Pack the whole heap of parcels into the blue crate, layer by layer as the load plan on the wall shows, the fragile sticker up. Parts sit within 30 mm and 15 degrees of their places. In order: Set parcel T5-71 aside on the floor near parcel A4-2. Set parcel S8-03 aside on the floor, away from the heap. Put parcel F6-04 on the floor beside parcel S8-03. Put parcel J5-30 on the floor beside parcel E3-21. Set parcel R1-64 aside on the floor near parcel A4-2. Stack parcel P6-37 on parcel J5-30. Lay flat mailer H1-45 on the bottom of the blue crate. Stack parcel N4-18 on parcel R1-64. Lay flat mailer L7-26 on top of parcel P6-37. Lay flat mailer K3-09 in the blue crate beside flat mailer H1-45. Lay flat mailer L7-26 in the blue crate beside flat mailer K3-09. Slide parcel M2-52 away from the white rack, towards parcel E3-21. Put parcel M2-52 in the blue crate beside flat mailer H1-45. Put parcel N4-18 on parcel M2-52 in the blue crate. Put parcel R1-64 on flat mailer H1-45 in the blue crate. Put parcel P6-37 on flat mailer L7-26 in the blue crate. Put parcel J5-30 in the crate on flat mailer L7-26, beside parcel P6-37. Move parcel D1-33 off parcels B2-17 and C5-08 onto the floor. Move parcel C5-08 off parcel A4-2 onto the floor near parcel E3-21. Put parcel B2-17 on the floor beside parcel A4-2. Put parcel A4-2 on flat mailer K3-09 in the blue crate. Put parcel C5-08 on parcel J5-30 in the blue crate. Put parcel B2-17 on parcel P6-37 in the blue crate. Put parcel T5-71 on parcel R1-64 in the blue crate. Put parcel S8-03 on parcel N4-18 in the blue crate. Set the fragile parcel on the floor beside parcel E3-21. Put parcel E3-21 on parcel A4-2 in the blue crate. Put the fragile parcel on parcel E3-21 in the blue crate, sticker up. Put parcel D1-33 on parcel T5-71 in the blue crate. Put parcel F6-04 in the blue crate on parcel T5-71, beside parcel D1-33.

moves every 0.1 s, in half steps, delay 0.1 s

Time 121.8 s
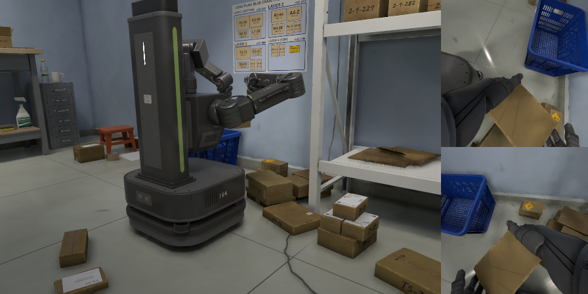C513 R524551687421561506556567549023t558573573i526605595m505612600r483605595l463589583e576514603 L514551684564561546573433486023t558427573i526395595m505388600r483395596l463411583e445476687

Ri498489505r500496503 Li499509505 B510520495
Rl501495504 Lm501502501 B506513496
B503506498
Li499509504
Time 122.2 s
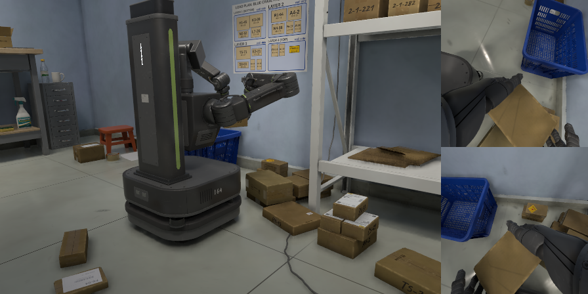C513 R522551695421561507557567548023t558573573i526605595m505612600r483606595l463589583e572514610 L512551692565561545573433485023t558427573i526395595m505388600r483394595l463411583e443476696

hold
Rl501495502 L509498503501500496500m500502501
hold
hold
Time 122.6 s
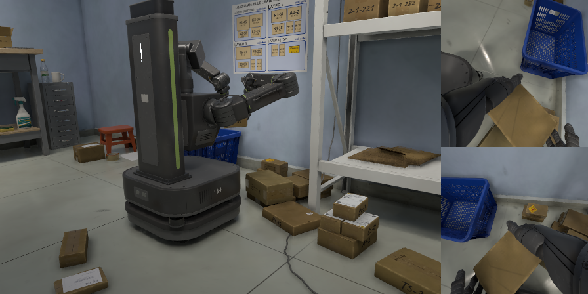C513 R522550695421561507557567548023t558573573i526605594m505612600r483606596l462589583e572514610 L512551692565561545573434485022t558427573i527395594m505388600r483394595l463411583e443476696

hold
R489510499499504504500 L509506508503504495500i498509505
R490522501499510504500m500498502 L511520513503510495500l502507504
R494546506499522504500 L512542523503522495500
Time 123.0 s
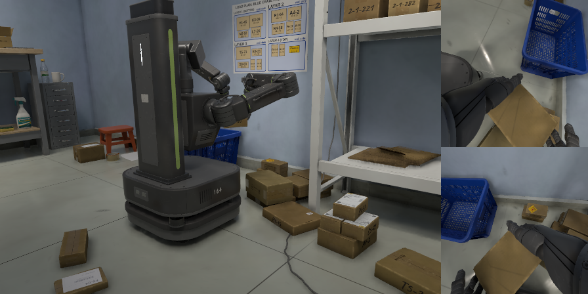C513 R522551695421561508557567548023t558573573i526605594m505612600r483606596l462589583e572514610 L512551693565561544573434484022t558427573i526395594m505388600r483394595l463411583e443476697

R496566512499532504500r501495503 L513564533500534494500m500501501
R498584518499540504500 L516580541500542494500
R499594522499546504500 L518592547500548494500l502508504
R498598524499548504500l502495503 L518596549501550496500
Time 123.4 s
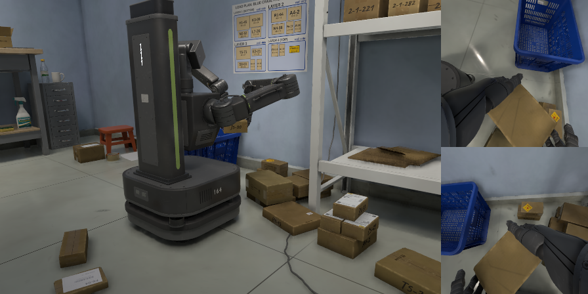C513 R523561698424561522564566538023t558573573i526605594m505613600r483606596l462589582e573515610 L513561697572561533569433473023t558427573i526395594m505387600r483394595l462410583e443481702

R498600524499550504500m500497502e490514533 L519598551501552496500m500502502e491586579
R496600527499552504500 L519600551501552496500i499509505r501504503e481608589
R496602527502552506500 L521600550500554494500e472626592
R495602529502552506500m500497501 L521602550500552494500e464636586
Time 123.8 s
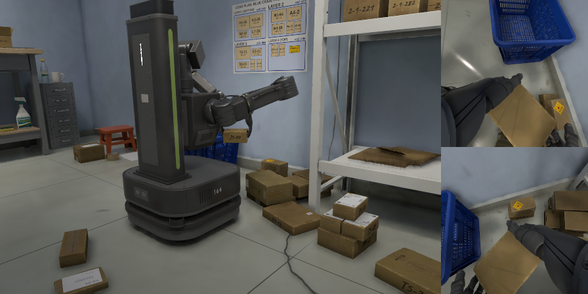C513 R525576703432562541572567519023t558573573i526605594m505613600r483606596l463590583e572517614 L515576704578562512560433455023t558427573i526395594m505387600r483394596l462411583e441492713

R493600530502550506500l501494503 L521600550500552494500e458640575
R492600532501550504500m500497501 L522600552500552494500e457636561
R492600534501552504500i499490506 L524600551501552496500e459630548
R493600536503552503500 L525600551499552496500m499503501e465622535
